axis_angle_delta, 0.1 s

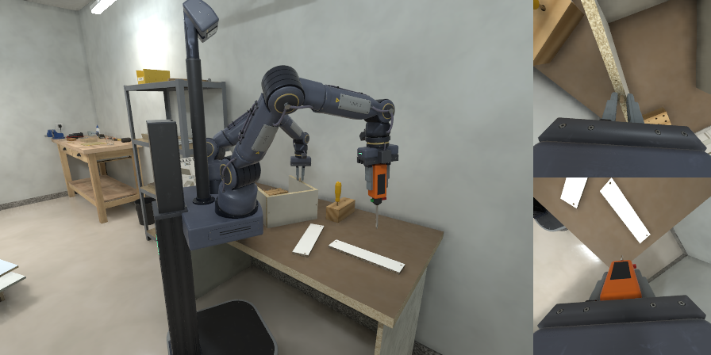R 422 -458 341, 7 -5 -100, 97 -22 8, 42. L 554 202 177, -1 0 -100, -90 43 1, 16. Base. Camera -227 -1040 597, 40 87 -27, 91 -42 -1

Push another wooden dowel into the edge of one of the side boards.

right position: 0.0 0.0 0.1; gripper: 3.2
left position: 0.0 0.0 0.9
base: 0.0 0.0 0.0
